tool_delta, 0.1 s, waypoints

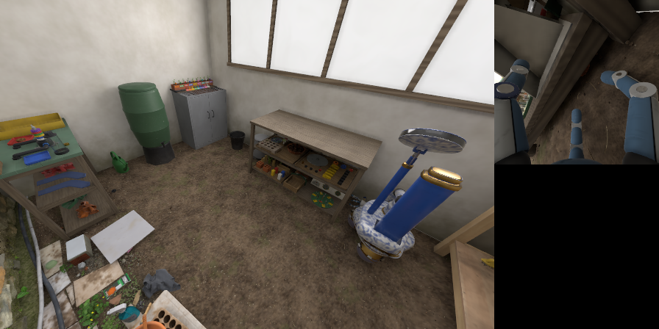R 1363 1535 1357, -72 25 64, 20 97 -16, 104, tips 0 -82 146, 42 25 146, -43 25 147. Base. Camera 1591, 3 60 80, 100 -4 0

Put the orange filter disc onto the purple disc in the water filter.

R502499529503501500501t500500500i500500500m499501501 B500501500
